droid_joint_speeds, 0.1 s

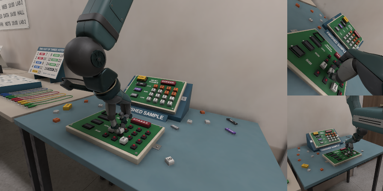R joints 1 74 137 -69 -6, 358 7 51, 1 -7 -100, 100 7 0, 6, tips 15 32 124, 15 61 125, 6 44 73. Torso joints 842. Base. Camera 63 -249 272, 82 50 -29, 53 -85 5

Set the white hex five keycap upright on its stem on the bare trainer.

[0.00, 0.01, -0.02, 0.01, 0.00, 0.95, 0.000, 0.000, 0.000, 0.000, 0.000, 0.000, 0.000, 0.000, 0.000, 0.000, 0.000, 0.000, 0.00]
